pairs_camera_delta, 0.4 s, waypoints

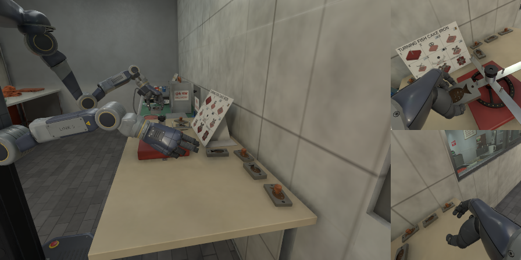R -26 44 621, 54 35 76, 74 22 -63, 51, tips 15 14 124, 24 79 125, 6 80 125, -10 41 66, -21 39 60. L -227 -126 1123, 4 100 3, -99 4 -15, 33, tips 15 -15 124, 15 -80 125, 7 -45 62, -10 -42 56, -22 -42 51. Base. Camera 443, 0 -95 -33

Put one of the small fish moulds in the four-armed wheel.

R: position x=+0 y=+0 z=+0 rotation rx=+0.1 ry=-0.5 rz=-0.3 grip=+1 thumb thumb_x=+0 thumb_y=+0 thumb_z=+0 index index_x=+0 index_y=+0 index_z=+0 middle middle_x=+0 middle_y=+0 middle_z=+0 ring ring_x=+0 ring_y=+0 ring_z=+0 little little_x=-1 little_y=-1 little_z=+0 | L: position x=+38 y=+22 z=-16 rotation rx=+0.1 ry=+0.5 rz=+0.2 grip=-16 thumb thumb_x=+1 thumb_y=-19 thumb_z=-3 index index_x=+3 index_y=+19 index_z=-3 middle middle_x=+0 middle_y=+1 middle_z=+1 ring ring_x=+0 ring_y=+1 ring_z=+1 little little_x=+0 little_y=+0 little_z=+0 | base forward=+0 left=+0 turn_left=+0.0
